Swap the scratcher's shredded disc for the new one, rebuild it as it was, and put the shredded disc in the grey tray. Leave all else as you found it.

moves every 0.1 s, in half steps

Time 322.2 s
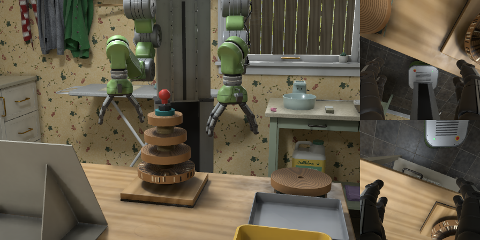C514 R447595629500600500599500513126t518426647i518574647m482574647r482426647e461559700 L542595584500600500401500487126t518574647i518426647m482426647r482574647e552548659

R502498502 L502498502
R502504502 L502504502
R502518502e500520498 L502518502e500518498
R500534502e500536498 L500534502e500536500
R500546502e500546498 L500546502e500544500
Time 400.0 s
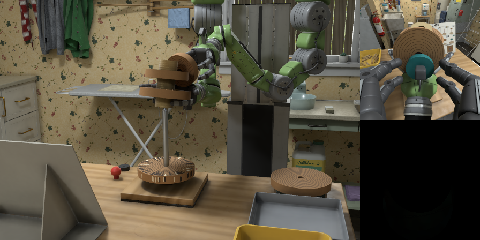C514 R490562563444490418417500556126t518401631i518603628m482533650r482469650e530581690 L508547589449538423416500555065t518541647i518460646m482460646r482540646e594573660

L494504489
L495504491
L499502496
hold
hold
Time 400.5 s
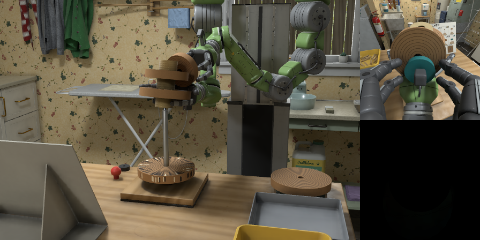C514 R490562563444490418417500556126t518401631i518603628m482533650r482469650e530581690 L506548587449538423416500555065t518541647i518460646m482460646r482540646e593572659

hold
Lt500496500i500504500m500504500r500496500
Lt500490500i500510500m500510500r500490500
Lt500488500i500512500m500512500r500488500
Lt500493499i500510499m500510499r500490499
Lt500484496i500524494m500524494r500476494
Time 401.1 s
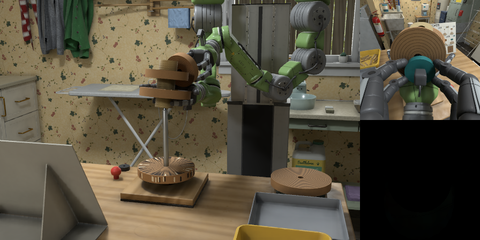C514 R490562563444490418417500556126t518401631i518603628m482533650r482469650e530581690 L506548587449538423416500555043t518530646i518471646m482471646r482530646e593572659

Lt500477492i500532488m500533488r500467488
Lt500482494i500526491m500527491r500472490
Lt500484495i500523492m500523492r500476492
L502494500t500487497i500520494m500520494r500479494
L500484498t500488497i500518495m500518495r500481495
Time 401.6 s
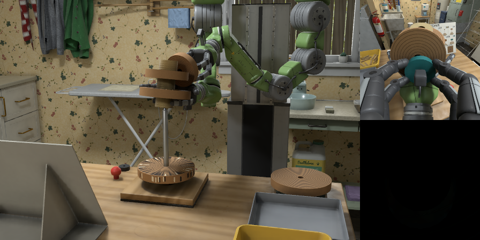C514 R490562563444490418417500556126t518401631i518603628m482533650r482469650e530581690 L506547586449538423416500555039t519528646i518473646m482473646r482528646e593572659

L500476498t499489497i500517495m500517495r500482495
L500472498t499492498i500512497m500513497r500486496
L499470496
L499468496t500491498i500513497r500484496
L498470498i500514497m500515496
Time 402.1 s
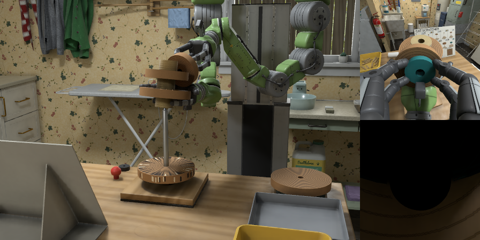C514 R490562563444490418417500556126t518401631i518603628m482533650r482469650e530581690 L505540585449538423416500555040t519528646i518472646m482472646r482528646e589569657

L500470498
L500468500
L502468502
L503468505i500513496m500514496r500485496
L505468505
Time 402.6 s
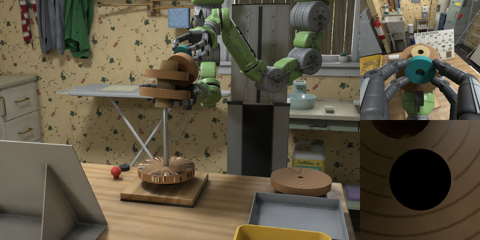C514 R490562563444490418417500556126t518401631i518603628m482533650r482469650e530581690 L505533584449538423416500555040t519528646i518472646m482472646r482528646e585564655

L505474505
L505484505
hold
hold
L519496497504502499500
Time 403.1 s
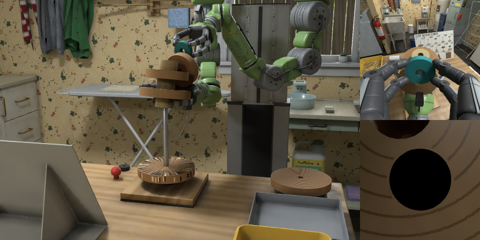C514 R490562563444490418417500556126t518401631i518603628m482533650r482469650e530581690 L505529585449539423417500555040t519528646i518472646m482472646r482528646e584562655

L536492490509502495500
L553496484513502492500
L564508480518502489500
L575526478523500485500
L579546477527500482500
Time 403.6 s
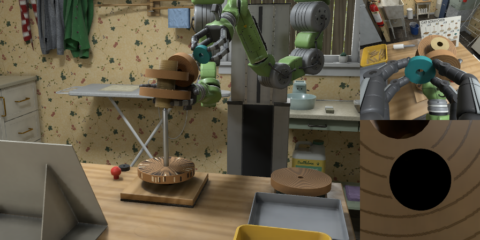C514 R490562563444490418417500556126t518401631i518603628m482533650r482469650e530581690 L522533580453556432418499557040t519528646i518472646m482472646r482528646e589560650

L579556477528500480500
L579560477528500480500
L575566476530500481500
L569568475530498479500
L555576475530498479500
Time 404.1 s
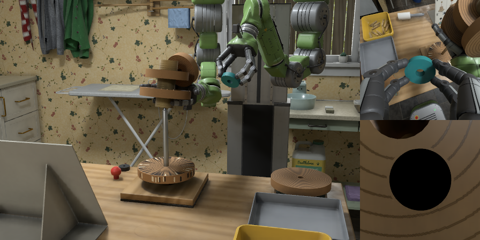C514 R491562563444490418417500556126t518401631i518603628m482533650r482469650e530581690 L542552573465579450417499556040t519528646i518472646m482472646r482528646e599558644

L539584474530500479500
L520592475528500478500
L506594475528500480500
L498596475527500482500
L496598475527500482500
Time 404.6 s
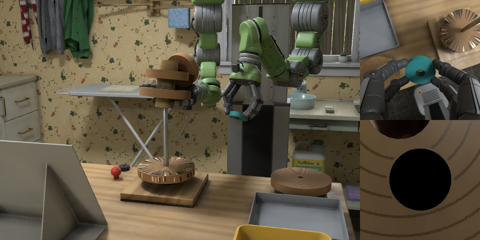C514 R491562563444490418417500556126t518401631i518603628m482533650r482469650e530581690 L545579566482595475418499557040t519528646i518472646m482472646r482528646e598557637

L496598475526500480500
L496598477525500482500
L496596477525500484500
L497590479521500485500
L497582483516500488500
